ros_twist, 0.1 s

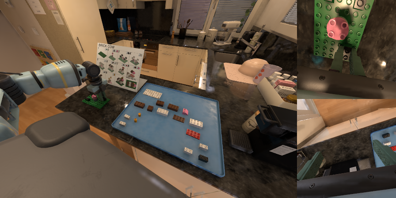R 288 -286 1167, 0 0 -100, 0 100 0, 110. L 427 551 935, 0 1 -100, 100 8 0, 14. Base. Head 30 43. Camera 149 40 1385, 64 36 -68, 49 -87 0

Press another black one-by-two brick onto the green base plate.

right_twist: {linear: {x: 0.000, y: 0.000, z: 0.000}, angular: {x: 0.00, y: 0.00, z: 0.00}}
right_gripper: {position: 0.110}
left_twist: {linear: {x: -0.001, y: 0.000, z: 0.010}, angular: {x: -0.01, y: -0.04, z: 0.01}}
left_gripper: {position: 0.007}
cmd_vel: {linear: {x: 0.000, y: 0.000}, angular: {z: 0.00}}
head: {pan: 0.00, tilt: 0.00}
